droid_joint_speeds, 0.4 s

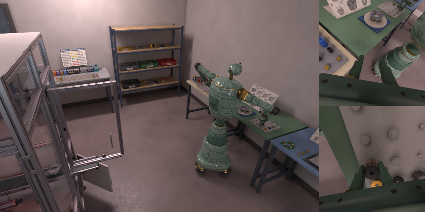R joints 69 66 -101 114 -136 76 -55, 348 -321 884, -1 0 -100, 100 -2 -1, 33. L joints 47 128 -93 115 -28 65 -144, 184 463 1078, 38 -66 -65, -86 -51 0, 40. Torso joints 419. Base. Camera -1528 -1557 2198, 35 80 -49, 92 -40 0

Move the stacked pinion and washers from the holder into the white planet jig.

[0.01, 0.01, 0.00, 0.03, -0.02, 0.02, 0.01, 0.79, 0.00, 0.00, 0.00, 0.00, 0.00, 0.00, 0.00, 0.64, 0.000, 0.000, 0.000, 0.000]
